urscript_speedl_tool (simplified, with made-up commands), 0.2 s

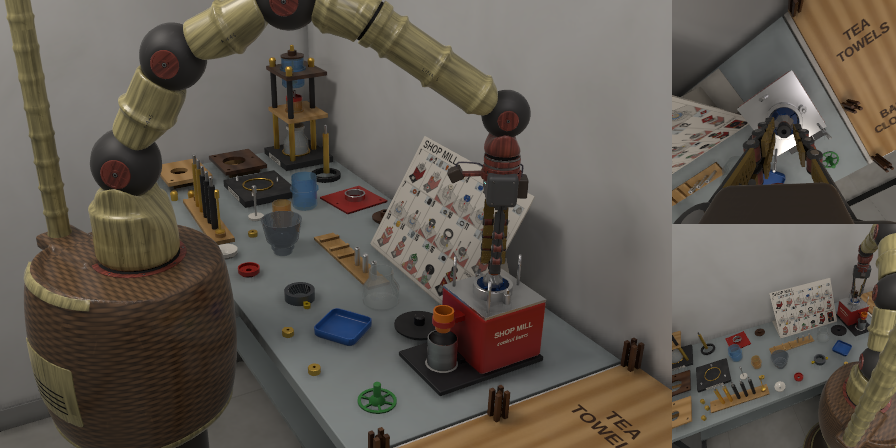R 281 694 1299, 0 100 0, -9 0 -100, 29. Camera 907, -1 43 90, 100 2 0

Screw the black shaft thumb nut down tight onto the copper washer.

speedl(in_tool([-0.003, -0.002, 0.000, 0.00, 0.01, -2.09]), a=5)
rq_move(198)
